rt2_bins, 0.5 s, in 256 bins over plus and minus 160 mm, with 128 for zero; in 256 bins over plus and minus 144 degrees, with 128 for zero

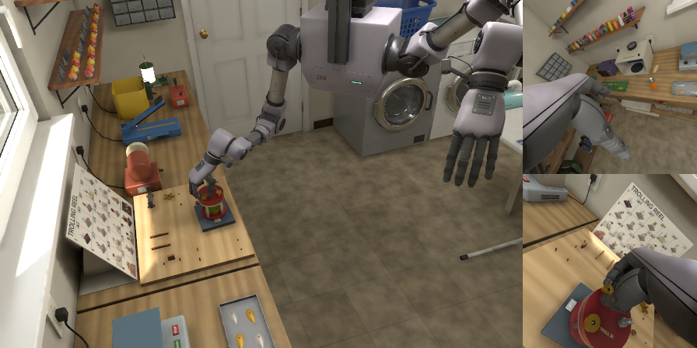R 419 -384 154, 0 1 -100, 81 -59 -1, 13, tips 15 31 124, 22 60 125, 5 59 125, -12 41 58, -27 39 53. L 592 425 635, 0 0 -100, -100 0 0, 96, tips 15 12 123, 26 -105 124, 5 -106 125, -16 -106 122, -40 -102 103. Base. Camera 1357 447 1127, -69 -42 -59, -48 88 -7

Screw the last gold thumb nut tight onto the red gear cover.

0 128 128 128 128 128 77 255 127 129 127 128 128 128 128 128 128 128 129 127 128 129 127 128 128 128 128 128 128 0 128 128 128 128 128 128 128 128 128 128 128 128 128 128 128 128 128 128
